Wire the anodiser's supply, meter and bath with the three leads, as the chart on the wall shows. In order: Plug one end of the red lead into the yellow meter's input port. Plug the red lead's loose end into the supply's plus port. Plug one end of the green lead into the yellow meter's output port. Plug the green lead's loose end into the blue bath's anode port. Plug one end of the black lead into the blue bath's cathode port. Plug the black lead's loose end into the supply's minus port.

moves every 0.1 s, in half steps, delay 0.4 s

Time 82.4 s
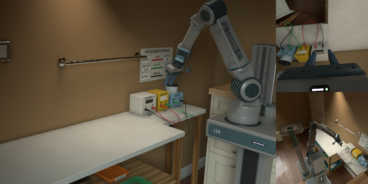C512 R549582689470591530430500429040e584480600

hold
hold
hold
hold
hold
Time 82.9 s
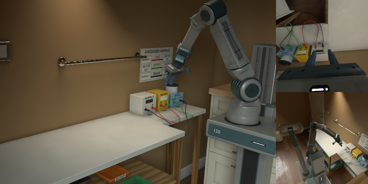C512 R549582689470591530430500429040e584480600

done
